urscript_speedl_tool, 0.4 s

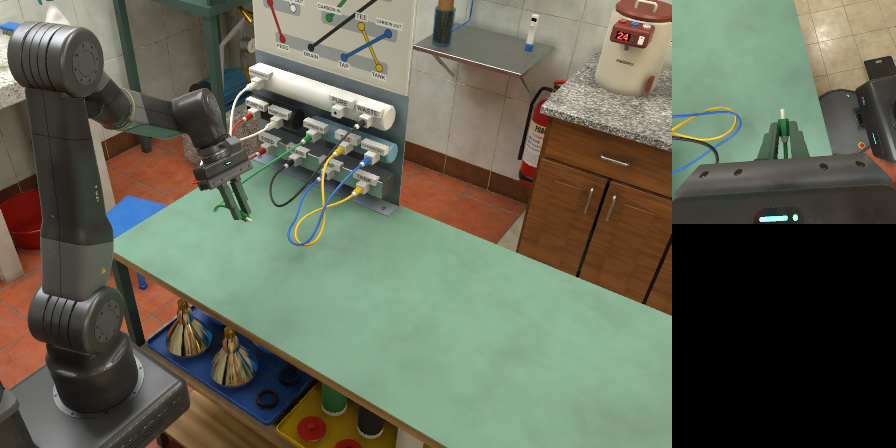R -186 787 1077, 36 88 -32, -67 0 -74, 15. Base. Camera 979, 1 60 80, 100 -2 0

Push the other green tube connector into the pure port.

speedl(in_tool([0.073, -0.030, -0.150, 0.55, 0.04, -0.95]), a=5)
rq_move(255)
set_base([0.000, 0.000, 0.000])
